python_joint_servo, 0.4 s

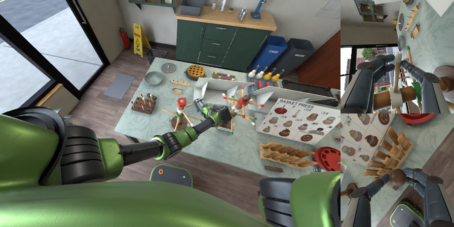R joints 88 25 80 68 -107 70, 269 -757 214, 51 -19 -84, -75 -57 -33, 28, tips 0 -23 145, 12 22 146, -12 22 146. L joints -49 32 65 -36 -99 83, 603 -77 228, 72 65 -26, -24 -11 -96, 12, tips 0 16 145, 12 -14 147, -12 -12 146. Torso joints 729. Base. Camera 98 9 898, 49 10 -86, 20 -98 0
right.servo_j([1.534, 0.431, 1.405, 1.179, -1.867, 1.229])
right.gripper.move(0.028)
right.move_thumb(0.000, -0.023, 0.145)
right.move_index(0.012, 0.022, 0.146)
right.move_middle(-0.012, 0.022, 0.146)
left.servo_j([-0.851, 0.554, 1.134, -0.621, -1.720, 1.455])
left.gripper.move(0.012)
left.move_thumb(0.000, 0.016, 0.145)
left.move_index(0.012, -0.014, 0.147)
left.move_middle(-0.012, -0.012, 0.146)
torso.move(0.729)
base.move(0.000, 0.000, 0.000)

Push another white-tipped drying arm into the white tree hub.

right.gripper.move(0.013)
right.move_thumb(0.000, -0.004, 0.138)
right.move_index(0.012, 0.006, 0.141)
right.move_middle(-0.012, 0.006, 0.141)
left.servo_j([-0.903, 0.564, 1.163, -0.629, -1.789, 1.494])
left.gripper.move(0.030)
left.move_thumb(0.000, 0.024, 0.145)
left.move_index(0.012, -0.023, 0.147)
left.move_middle(-0.012, -0.023, 0.146)
